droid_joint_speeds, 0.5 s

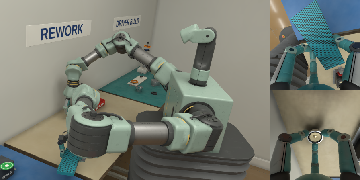R joints -63 142 28 83 -74 62 59, 544 -372 34, 0 0 -100, -59 81 0, 39, tips 0 -27 146, 24 14 146, -24 14 147. L joints 99 31 -98 118 -118 99 52, 428 105 94, 5 0 -100, 100 -8 5, 38, tips 0 56 146, 6 -11 141, -7 -11 141. Torso joints 292. Base. Camera 321 923 689, -7 -93 -35, -99 2 14

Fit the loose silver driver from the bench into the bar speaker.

[0.26, -0.01, -0.05, 0.10, 0.02, 0.18, -0.07, 0.83, 0.000, 0.000, 0.000, 0.000, 0.000, 0.000, 0.000, 0.000, 0.000, 0.00, 0.00, 0.00, 0.00, 0.00, 0.00, 0.00, 0.84, 0.000, 0.000, 0.000, 0.000, 0.000, 0.000, 0.000, 0.000, 0.000, 0.000, 0.000, 0.000, 0.000]
